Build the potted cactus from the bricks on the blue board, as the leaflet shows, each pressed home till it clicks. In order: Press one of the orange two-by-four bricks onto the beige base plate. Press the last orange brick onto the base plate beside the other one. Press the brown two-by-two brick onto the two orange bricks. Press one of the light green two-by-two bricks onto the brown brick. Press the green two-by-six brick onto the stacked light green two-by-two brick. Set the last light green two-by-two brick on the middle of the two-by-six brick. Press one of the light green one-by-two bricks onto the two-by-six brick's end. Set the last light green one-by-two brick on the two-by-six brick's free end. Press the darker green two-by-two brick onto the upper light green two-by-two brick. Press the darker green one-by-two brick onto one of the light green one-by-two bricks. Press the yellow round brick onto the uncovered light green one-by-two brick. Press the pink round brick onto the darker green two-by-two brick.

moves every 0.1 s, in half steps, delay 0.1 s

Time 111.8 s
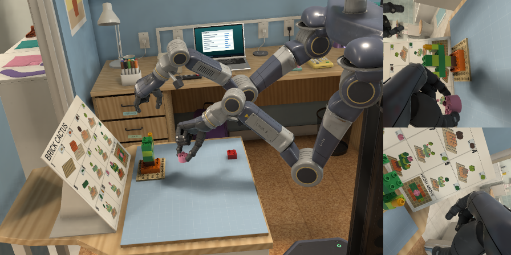C526 R451639579490592538404502471033t515513625i515580626m506543571r490541562l478540556e535637595 L480659528453579460564499423016t515475624i515434625m507455562r490458556l478458551e573668511

R503504533r500500502 L449462540500536500500
R502504515r500500502l500500502 L449462540502536499500
L449464540502538499500
Rr500499501 L448466538501538502500
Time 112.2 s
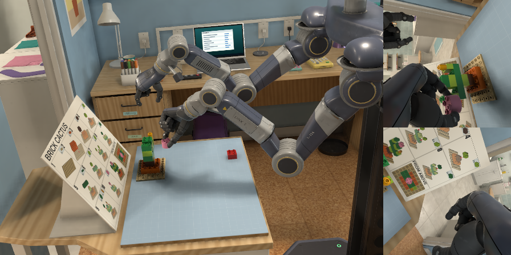C526 R450639588490592538404502471032t515514625i515580626m506543574r490541565l478540558e536638600 L467651538445579474540498409016t515475624i515434625m507455562r490458556l478458551e559659513

L448470538501536502500
Rl501499500 L453482535500532500500
L460498531500528500500
L475514520501518502500
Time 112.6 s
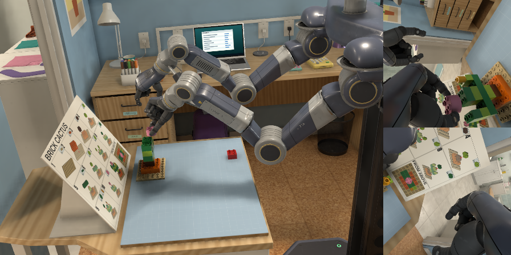C526 R450639588490592538404502471032t515514625i515580626m506543574r490540566l478539559e536638600 L455646547440579490514498401016t515475624i515434625m507455562r490458556l478458551e547647513

L488524507501508502500
L498518501
hold
hold
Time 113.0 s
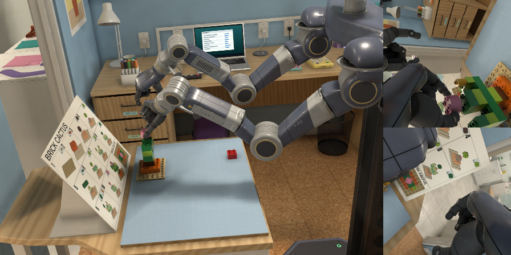C526 R450639588490592538404502471032t515514625i515580626m506543574r490540566l479539559e536638600 L451649550439579495505498400016t515475624i515434625m507455562r490458556l478458551e545645513

hold
L505502497
L507506496499498503500
L505508497
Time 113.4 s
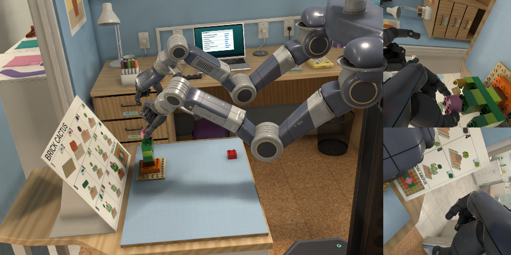C526 R450639588490592538404502471032t515514625i515580626m506543574r490540566l479539559e536638600 L451650549439579495506498400016t515475624i515434625m507455562r490458556l478458551e545646513

L503508501500498500500
hold
hold
L500500500
